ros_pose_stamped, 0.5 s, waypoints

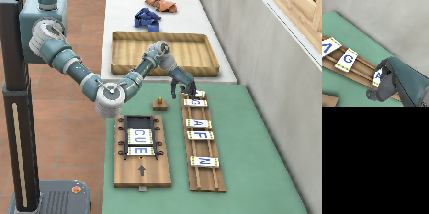R 596 -145 106, 4 -6 -100, 98 -18 5, 39, tips 15 9 124, 15 84 126, 6 43 74, -10 41 66, -21 39 59. Base. Camera 312 -1788 1029, 10 86 -51, 99 -8 6
pose: {position: {x: 0.5958, y: -0.1452, z: 0.1055}, orientation: {x: 0.768, y: 0.640, z: -0.006, w: 0.036}}
gripper: {position: 0.0392}
thumb: {thumb_x: 0.0151, thumb_y: 0.0093, thumb_z: 0.1243}
index: {index_x: 0.0154, index_y: 0.0836, index_z: 0.1257}
middle: {middle_x: 0.0063, middle_y: 0.0435, middle_z: 0.0741}
ring: {ring_x: -0.0095, ring_y: 0.0407, ring_z: 0.0662}
little: {little_x: -0.0214, little_y: 0.0389, little_z: 0.0593}
base: {forward: 0.0000, left: 0.0000, turn_left: 0.000}

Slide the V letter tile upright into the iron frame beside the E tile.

pose: {position: {x: 0.6174, y: -0.0704, z: 0.1050}, orientation: {x: 0.916, y: 0.397, z: 0.052, w: -0.004}}
gripper: {position: 0.0399}
thumb: {thumb_x: 0.0151, thumb_y: 0.0094, thumb_z: 0.1243}
index: {index_x: 0.0154, index_y: 0.0843, index_z: 0.1257}
middle: {middle_x: 0.0063, middle_y: 0.0437, middle_z: 0.0735}
ring: {ring_x: -0.0096, ring_y: 0.0407, ring_z: 0.0657}
little: {little_x: -0.0213, little_y: 0.0391, little_z: 0.0591}
base: {forward: -0.0002, left: -0.0001, turn_left: 0.001}
